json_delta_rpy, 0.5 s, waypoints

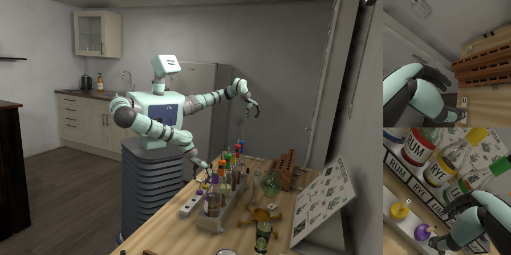R 482 0 924, 0 -1 -100, 87 50 -1, 47, tips 13 10 104, 18 69 105, 3 69 105. L 328 479 1161, 0 0 -100, -37 -93 0, 44, tips 13 -11 105, 18 -68 105, 3 -68 106. Base. Camera 1314 -672 1448, -78 57 -25, 57 82 6

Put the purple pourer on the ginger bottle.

{"right": {"position": {"x": -0.4, "y": -0.2, "z": -11.2}, "rotation": {"roll": 0.6, "pitch": -0.2, "yaw": 0.0}, "thumb": {"thumb_x": 0.1, "thumb_y": 0.1, "thumb_z": 0.0}, "index": {"index_x": -0.1, "index_y": -0.1, "index_z": 0.0}, "middle": {"middle_x": 0.0, "middle_y": 0.1, "middle_z": 0.0}}, "left": {"position": {"x": -0.1, "y": 0.1, "z": -0.1}, "grip": 0.56, "thumb": {"thumb_x": -0.1, "thumb_y": 0.2, "thumb_z": 0.0}, "index": {"index_x": 0.0, "index_y": 0.2, "index_z": 0.0}, "middle": {"middle_x": 0.0, "middle_y": -0.1, "middle_z": 0.0}}, "base": {"forward": 0.1, "left": -0.1, "turn_left": 0.0}}
